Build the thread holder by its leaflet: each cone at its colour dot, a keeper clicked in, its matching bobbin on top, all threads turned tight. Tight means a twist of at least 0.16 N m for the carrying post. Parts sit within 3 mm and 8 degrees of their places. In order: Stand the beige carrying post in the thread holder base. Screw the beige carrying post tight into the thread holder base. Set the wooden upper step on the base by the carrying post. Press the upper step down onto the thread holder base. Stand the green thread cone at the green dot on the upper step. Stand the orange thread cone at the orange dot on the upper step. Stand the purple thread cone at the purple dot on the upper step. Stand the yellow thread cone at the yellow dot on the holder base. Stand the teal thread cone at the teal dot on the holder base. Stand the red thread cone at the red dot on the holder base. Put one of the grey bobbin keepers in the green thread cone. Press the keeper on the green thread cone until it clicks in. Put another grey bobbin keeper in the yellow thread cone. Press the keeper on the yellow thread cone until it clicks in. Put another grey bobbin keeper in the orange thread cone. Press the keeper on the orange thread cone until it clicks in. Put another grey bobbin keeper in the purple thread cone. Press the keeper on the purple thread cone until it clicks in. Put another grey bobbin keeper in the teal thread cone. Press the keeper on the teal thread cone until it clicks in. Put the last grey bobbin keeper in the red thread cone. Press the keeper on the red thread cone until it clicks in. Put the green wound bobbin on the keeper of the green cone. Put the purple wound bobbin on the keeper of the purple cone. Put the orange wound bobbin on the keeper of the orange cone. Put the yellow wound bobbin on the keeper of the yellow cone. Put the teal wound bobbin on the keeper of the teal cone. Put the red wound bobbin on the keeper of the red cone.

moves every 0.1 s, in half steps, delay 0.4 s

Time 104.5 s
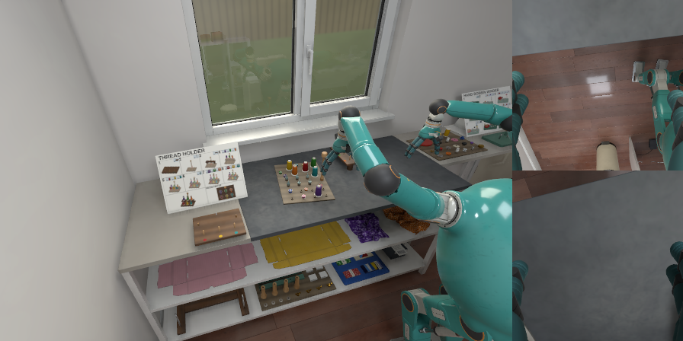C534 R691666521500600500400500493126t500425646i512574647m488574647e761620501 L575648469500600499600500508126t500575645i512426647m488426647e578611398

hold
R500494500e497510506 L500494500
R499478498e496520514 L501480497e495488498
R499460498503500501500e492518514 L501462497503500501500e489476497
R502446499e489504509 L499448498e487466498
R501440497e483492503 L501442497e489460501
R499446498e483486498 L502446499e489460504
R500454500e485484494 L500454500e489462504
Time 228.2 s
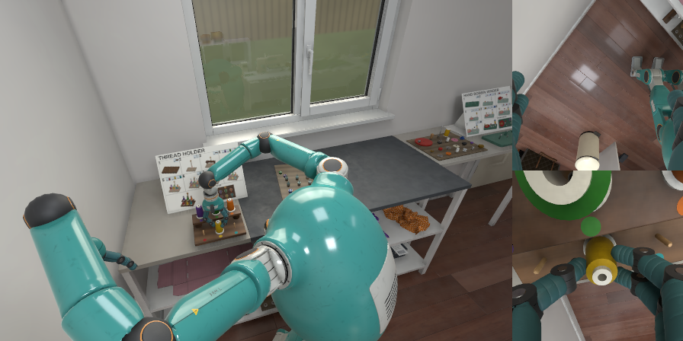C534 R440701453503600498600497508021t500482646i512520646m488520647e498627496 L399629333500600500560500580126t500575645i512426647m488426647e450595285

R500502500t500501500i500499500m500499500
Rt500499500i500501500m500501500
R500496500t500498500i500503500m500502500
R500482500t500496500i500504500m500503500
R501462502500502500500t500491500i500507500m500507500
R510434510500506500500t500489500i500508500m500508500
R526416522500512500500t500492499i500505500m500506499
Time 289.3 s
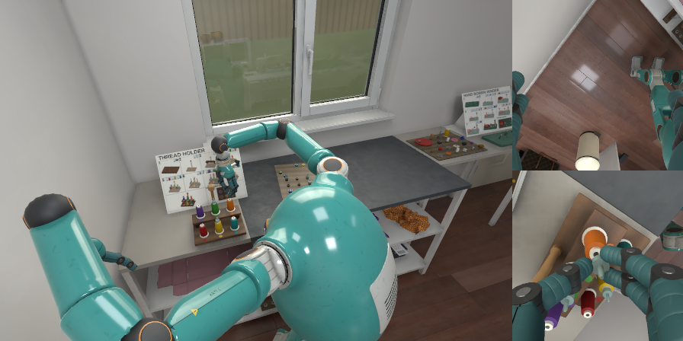C534 R454676474505600497576495435006t500488645i512510647m488511646e519619510 L399630333500600499560500580126t500575645i512426647m488426647e450594285

R500504500
R501508502502498499500
R501510502
R500512500503500501500
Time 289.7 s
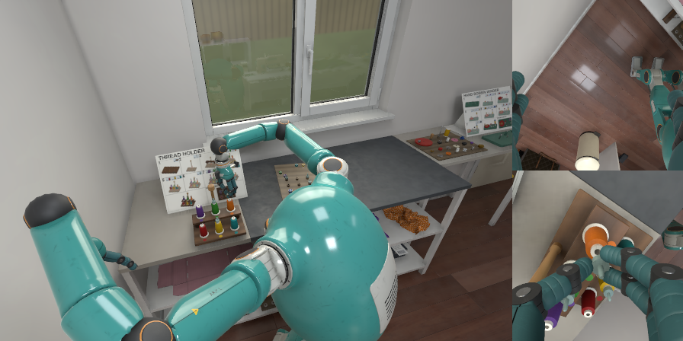C534 R454676474504600497576495435006t500488645i512510647m488511646e518619509 L399629333500600500560500580126t500575645i512426647m488426647e450594285

R500512500
R500512500
R498512501
R500512500
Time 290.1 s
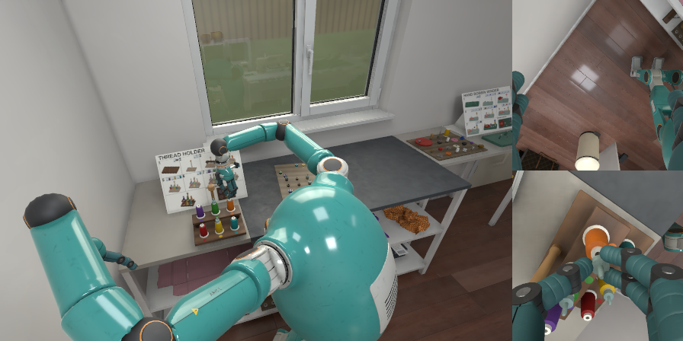C534 R454678474504600498576495435006t500488645i512510647m488511646e518620509 L399629333500600500560500580126t500575645i512426647m488426647e450594285

R500510500
R500510500
hold
hold
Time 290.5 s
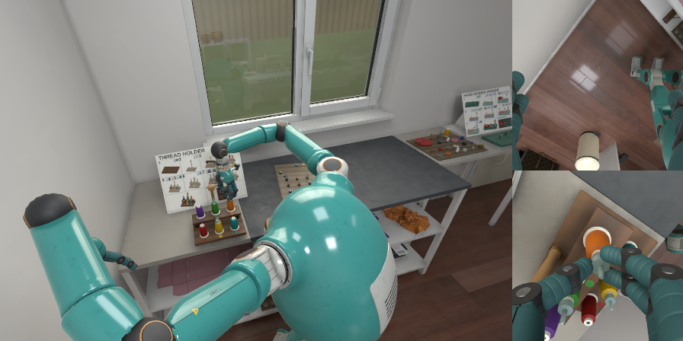C534 R454681474504600498576496435006t500488645i512510647m488511646e517621509 L399629333500600500560500580126t500575645i512426647m488426647e450594285

R500500500
hold
hold
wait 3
Rt500507497i500494497m500495498
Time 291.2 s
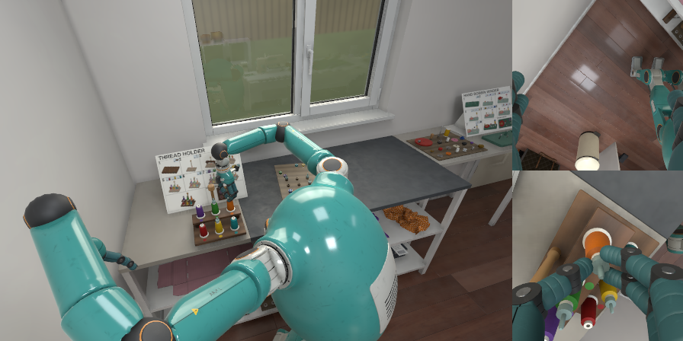C534 R454682474504600499576496435006t500488645i512510647m488511646e517622509 L399629333500600500560500580126t500575645i512426647m488426647e450594285

R501500502t500501500i500499500m500499500
Rt500499500i500501500m500501500
Rt500498500i500503500m500502500
Rt500497500i500503500m500503500
Ri500503500
hold
Ri500502500m500501500
R500496500
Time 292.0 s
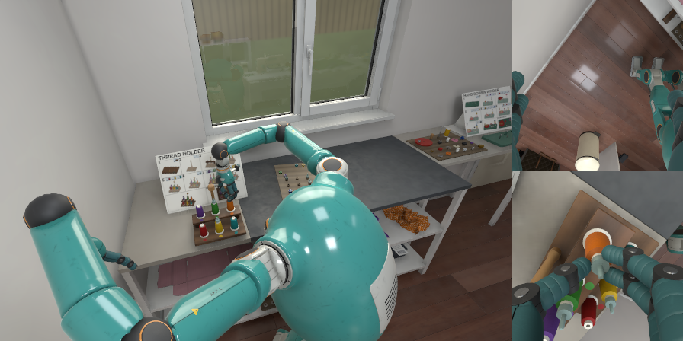C534 R454682474504600499576496435011t500485646i512513647m488513647e518622509 L399629333500600500560500580126t500575645i512426647m488426647e450594285

R500490500501500502500m500501500
R498486501500500504500
R498486501501500506500
R498490501503500505500
R500494500
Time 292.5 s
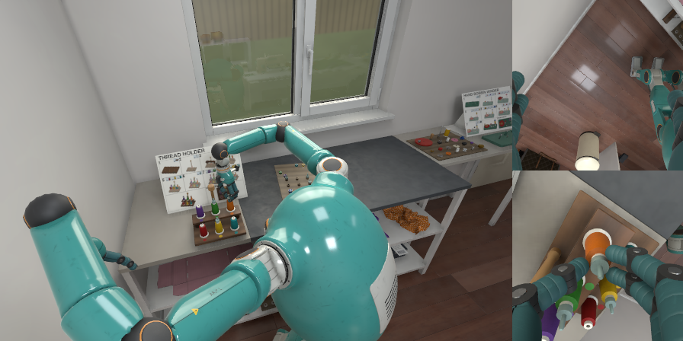C534 R454682474504600499576496435015t500483646i512515647m488515647e518622509 L399629333500600500560500580126t500575645i512426647m488426647e450594285

R500498500
hold
hold
Rt500506500i500494500m500494500
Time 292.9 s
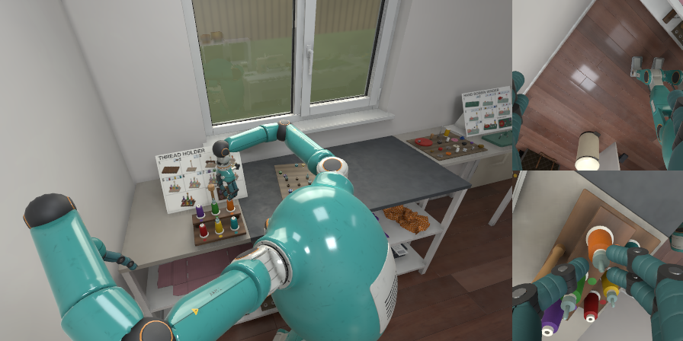C534 R453679475500600500576500435015t500483646i512516647m488516647e519621510 L399629333500600500560500580126t500575645i512426647m488426647e450594285

hold
Rt500506500i500494500m500494500
Rt500506500i500494500m500494500
Rt500506500i500494500m500494500
Rt500502499i500497499m500498499
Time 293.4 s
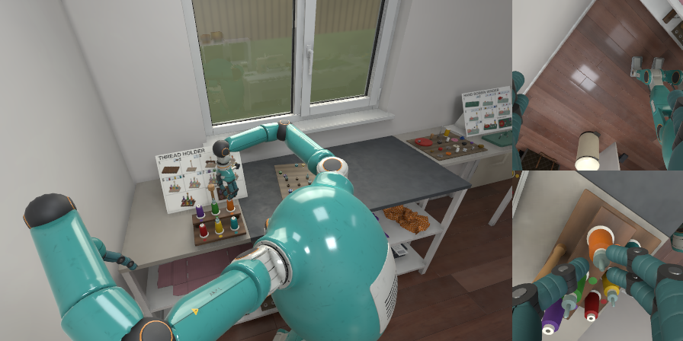C534 R453679475500600500576500435013t500485646i512515647m488515647e519621510 L399629333500600500560500580126t500575645i512426647m488426647e450594285

Rt500506497i500495497m500495497
R499502503t500510494i500491495m500491495
Rt500513493i500489494m500489495
R498502501
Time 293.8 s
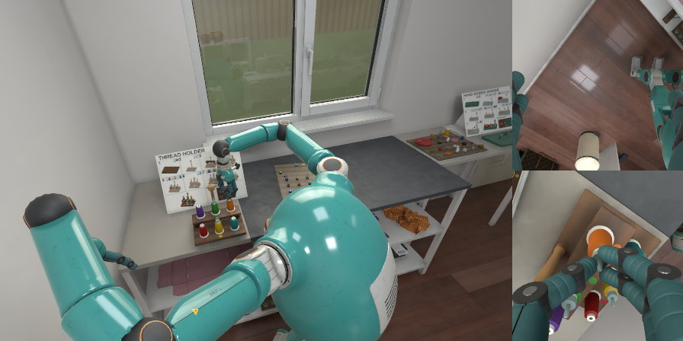C534 R453679475500600500576500435000t500492646i512508648m488508648e519621510 L399629333500600500560500580126t500575645i512426647m488426647e450594285

R498504501
R498508501
R499512503
R499514503
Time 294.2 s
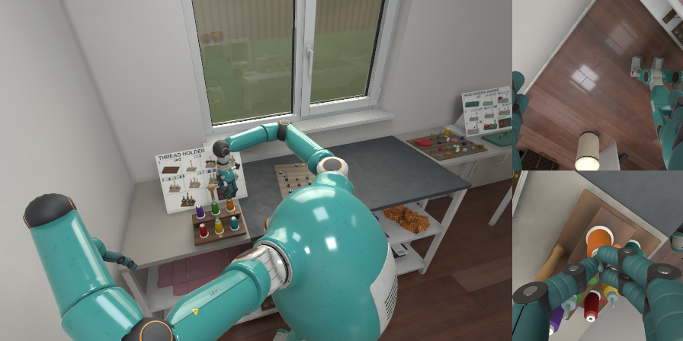C534 R453679475500600500576500435000t500493645i512508647m488508647e519621510 L399629333500600500560500580126t500575645i512426647m488426647e450594285

R499516503
R499518503
R499520503
R499520503
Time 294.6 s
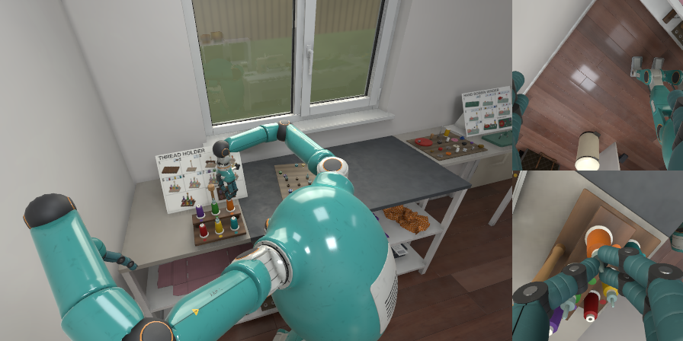C534 R453679474500600500576500435000t500494644i512508647m488508647e519621510 L399629333500600500560500580126t500575645i512426647m488426647e450594285

R498500501500500500500
R499500503
hold
hold
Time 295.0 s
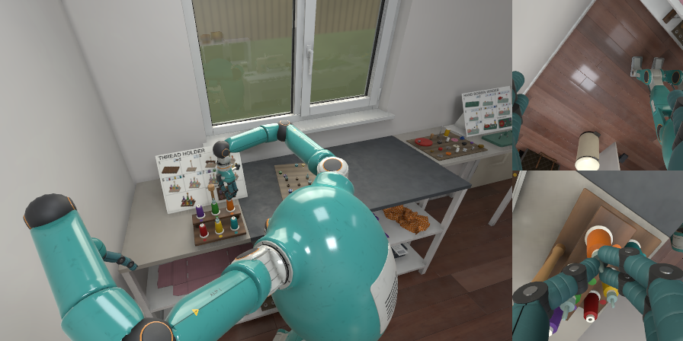C534 R453680474500600500576500435000t500494644i512509646m488509647e519621510 L399629333500600500560500580126t500575645i512426647m488426647e450594285

L500500500
R498502501
Rt500510495i500489495m500489495
R499502503t500503498i500495498m500495497
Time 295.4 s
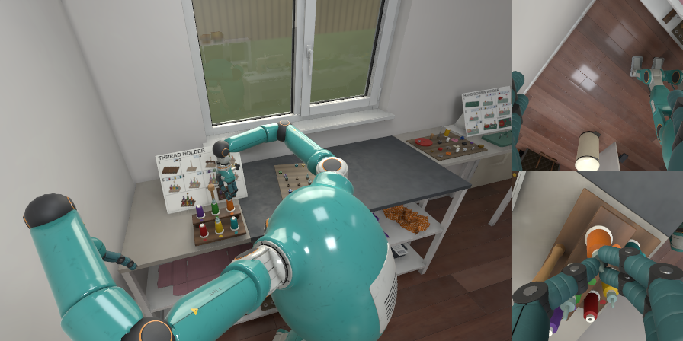C534 R453680474500600499576499435000t500494644i512509646m488509647e519621510 L399630333500600500560500580126t500575645i512426647m488426647e450594285

R499504503t500491500i500506499m500506499
Rt500484501i500513500m500513500
R500500500t500483502i500514501m500514501
Rt500490501i500509501m500509500
R500492500
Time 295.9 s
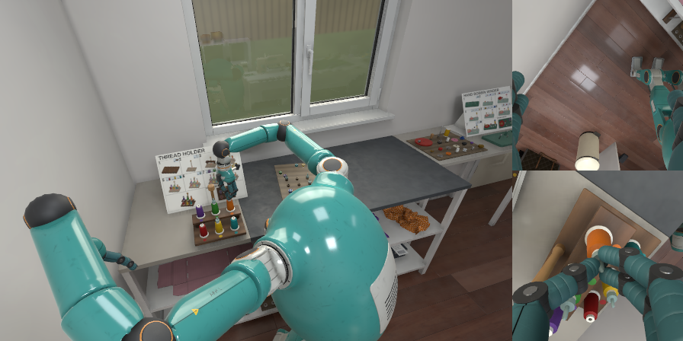C534 R453680474500600499576499435000t500494644i512509646m488509647e519621510 L399629333500600500560500580126t500575645i512426647m488426647e450594285

R500478500m500501500
R501464502
R511456508500504500500
R526458518500508500500
